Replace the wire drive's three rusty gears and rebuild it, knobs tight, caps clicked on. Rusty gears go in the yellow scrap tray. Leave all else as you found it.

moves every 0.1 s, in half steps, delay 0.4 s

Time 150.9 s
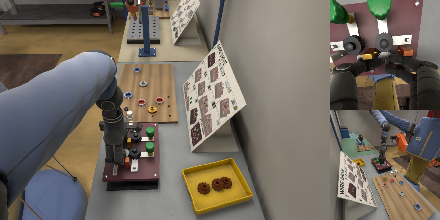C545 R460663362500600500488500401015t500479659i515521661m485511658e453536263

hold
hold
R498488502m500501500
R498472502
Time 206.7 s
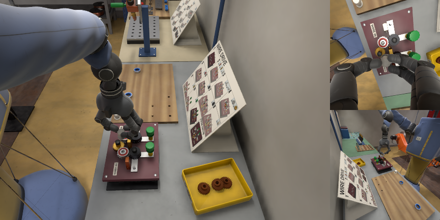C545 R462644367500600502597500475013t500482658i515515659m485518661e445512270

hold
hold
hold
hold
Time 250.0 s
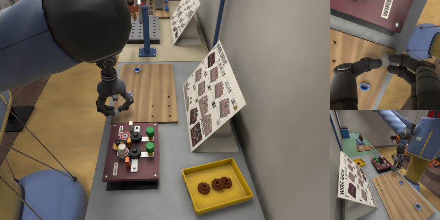C545 R447669420500600500404500471013t500481658i515517660m485517660e470529329

R507444475500420500500e473456459
R511448469500420500500e473462455
R514456460500420500500e472468449
R515466452498420500500e476476444
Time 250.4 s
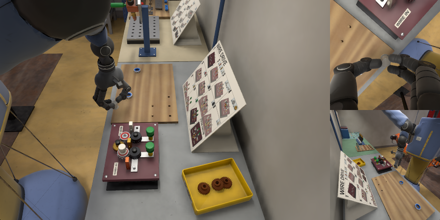C545 R447656419500600500425500433013t500481658i515517660m485517660e464517325

R516478448498420500500e480484444
R518486446500420500500e481490442
R520492443500420500500e481494442
R518496444498420500500e484498445
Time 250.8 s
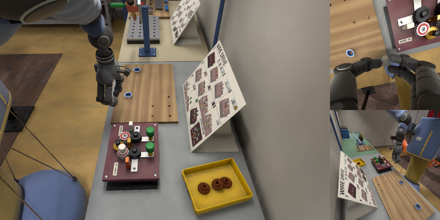C545 R450645412501600501478501403013t500481658i515517660m485517660e458508315

R518500444498420500500e484500447
R518504444500420500500e484502447
R518508446500420500500e484504449
R518514448500422498500e491516453
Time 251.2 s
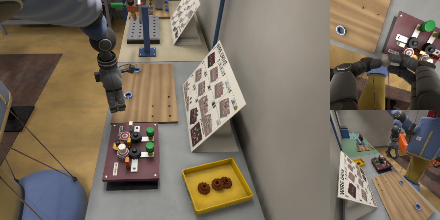C545 R454642399500600501538501408013t500481658i515517660m485517660e453504302

R513524458500428498500e509544453
R507530471498438500500e518550466
R504524485498458500500
R500510498498480498500
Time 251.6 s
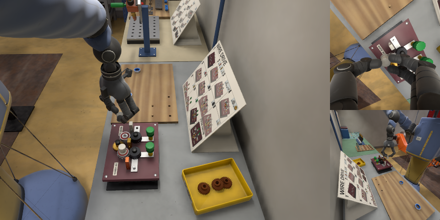C545 R459643387499600501585501447013t500481658i515517660m485517660e449504290

R496500502500492498500
R496498502
hold
Rt500508496i500490494m500490494
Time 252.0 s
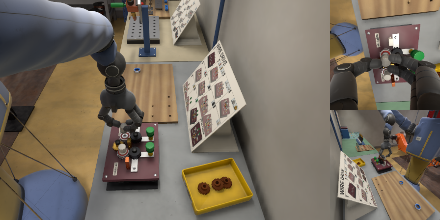C545 R462649379499600500599501490013t500481658i515517660m485517660e451512284

hold
hold
R496508500e509520495
R496518498e515532490
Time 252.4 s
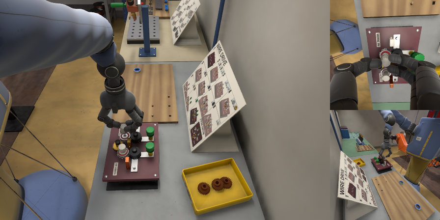C545 R462649380500600500600500493013t500481658i515517660m485517660e452512284

R496522500e519540490
R496516500e515538490
R498508500e509524493
Re504512496
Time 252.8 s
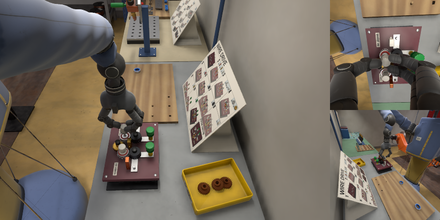C545 R462650380500600500600500493013t500481658i515517660m485517660e452513284

hold
hold
R498498504500540500500
R498500504500580500500
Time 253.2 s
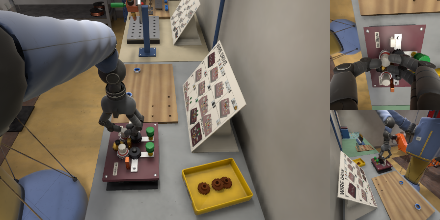C545 R462654379500600500600500493013t500481658i515516660m485516660e455519282

R500500504500592500500e504514496
R500500504498592500500
R500500504500594500500
R500500504500594500500e505516491
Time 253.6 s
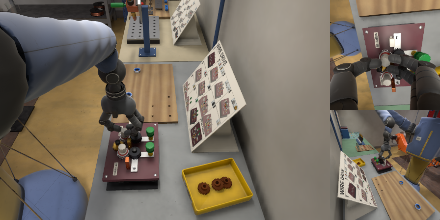C545 R462654379500600500598500481013t500481658i515516660m485516660e456520282

R500500504500594500500
R500500504500594500500e504514496
R500500504500594500500
R500500504500594500500
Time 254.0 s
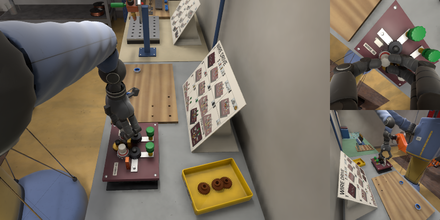C545 R462654379500600500562500422013t500481658i515516659m485516660e456523281

R500500504500592500500e503514494
R500500502500592500500
R500500502498594500500e504514496
R500500502498594500500
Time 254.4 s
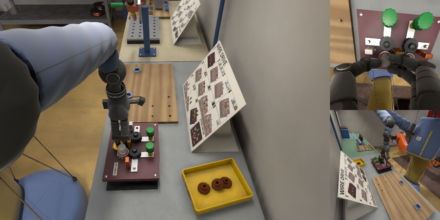C545 R462654379500600500496500400013t500481658i515516659m485516660e457525280

R500500502500594500500e501512494
R500500502500594500500
R498500502500592498500
R498500502500594498500e503514492
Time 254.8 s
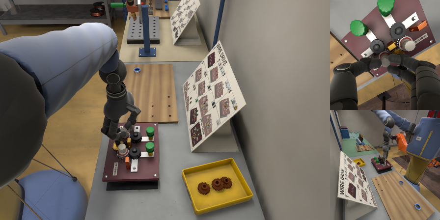C545 R462654379500600500432500427013t500481658i515517659m485516660e458527280

R498500502500594500500
R498500502500592500500e501514494
R498500502500594500500
R498498502500594500500e501512494
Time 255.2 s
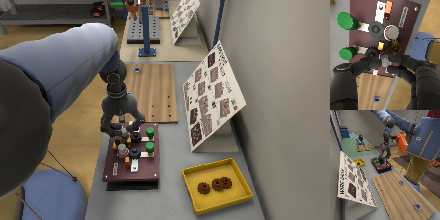C545 R462654379500600500401500489013t500481658i515517659m485516660e459530279

R498498502500594500500
R496500502498594500500e504512496
R496500502498592500500
R496498502500594500500e501512494
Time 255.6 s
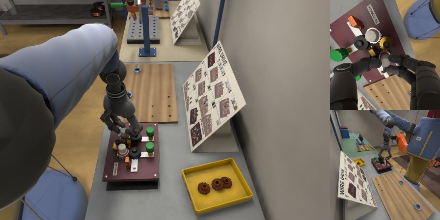C545 R462655379500600500418500557013t500481658i515516659m485516660e459532278

R496498502500594500500
R496498502500592500500
R496498502500592500500e502514496
R496498502498594500500t500507497i500494497m500494497
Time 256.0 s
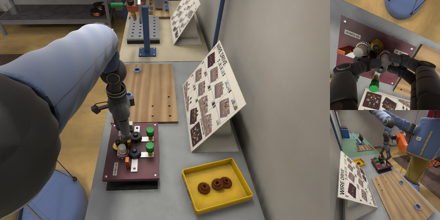C545 R462655379500600500475500597013t500481658i515516659m485516660e459533278

R496498504498592500500t500502499i500498499m500498499e504512498
R496498504500590500500t500499500i500501500m500501500e499508494
R496498504500560500500t500498500i500503500m500503500
R496498502500522500500t500496500i500504500m500504500
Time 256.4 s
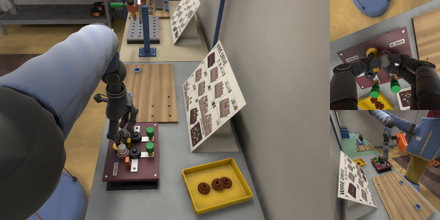C545 R462655379500600500545500589013t500481658i515516659m485516660e460535277

Ri500504500m500504500
Ri500503500m500503500
R498498500500498500500m500502500
R498498500500468500500
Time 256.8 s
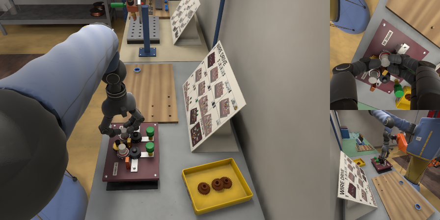C545 R462654379499600500588500547016t500479658i515517659m485517660e460536277

R498498502500430498500i500501500m500501500
R498498502500412498500e498494498
R498498500500408500500
R498496500500408500500t500501500e498496496
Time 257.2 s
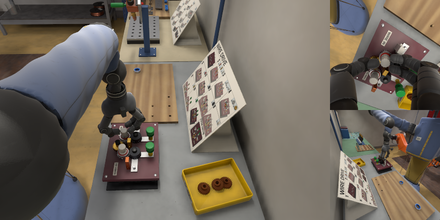C545 R462655379499600500589500547023t500476658i515521660m485521660e460537277

R498496500500408500500
R498496502500408500500e498494498
R498498502500408500500
R500496502500406500500e496492498
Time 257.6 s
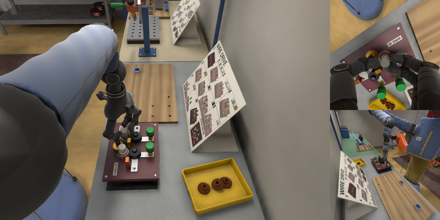C545 R462655379500600500546500589024t500476658i515522660m485522660e460536277

R500498502500408500500
R498496502500408500500e498494498
R498496500500408500500
R498498500500408500500e498494498
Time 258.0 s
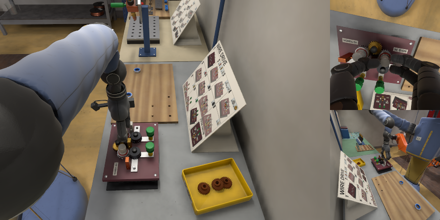C545 R462655379500600500477500597023t500476658i515522660m485522660e460534277

R498498502502408500500
R498496504502408498500e496492498
R498496502500408498500
R498496502500408500500e498496500
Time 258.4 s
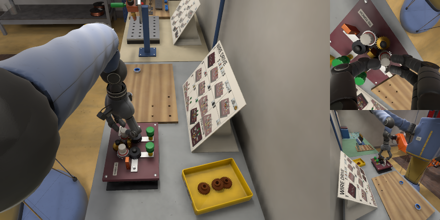C545 R462654379500600500419500558023t500476658i515522660m485522660e459532278

R498498502500408500500
R498498502500408500500e496490500
R496498502500406500500
R496496502500406500500
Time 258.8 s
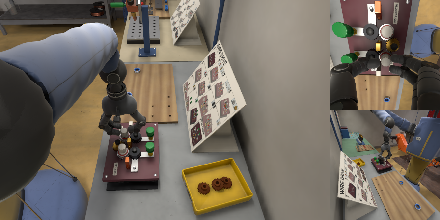C545 R462654380500600500400500491023t500476658i515522660m485522660e459529279

R496498500500408500500e498494496
R496498502502408500500
R496496502502408500500e496494498
R496496502500408500500
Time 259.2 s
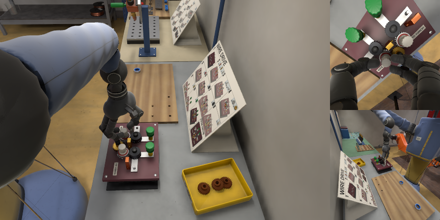C545 R462655380500600500431500428023t500476658i515522660m485522660e458527280

R496496502500408500500
R498498500500408500500e496492498
R498498500500408500500
R496496500500408500500
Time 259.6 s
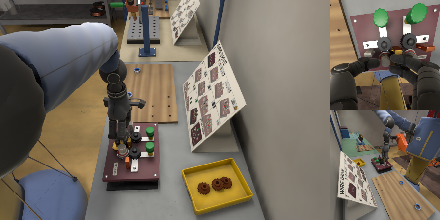C545 R462655380500600500495500400023t500476658i515522660m485522660e457525280

R496496500502408500500t500503500i500497500m500497500e496496496
R498498500502408500500t500505500i500496500m500495500
R498498500500408500500i500496500e496490500
R498496500500432500500t500499500i500496500m500495500
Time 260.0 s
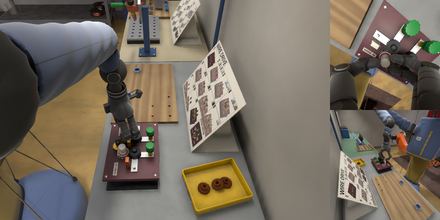C545 R462655380500600500561500421023t500476658i515522660m485522660e457523282

R498496500500470500500i500501500m500501500
Rt500502499i500499500m500498499
Rt500504498i500498499m500497498
Rt500503499i500498499m500498499
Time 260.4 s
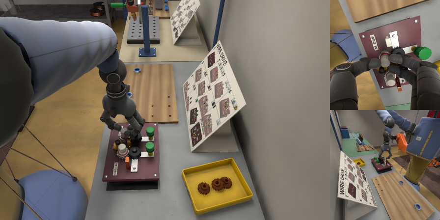C545 R462655380499600500598501480016t500480658i515519660m485518660e456520282

Rt500503499m500498499
R498498502500526498500i500499500
R498498502500566498500e502508496
R498498504500588500500
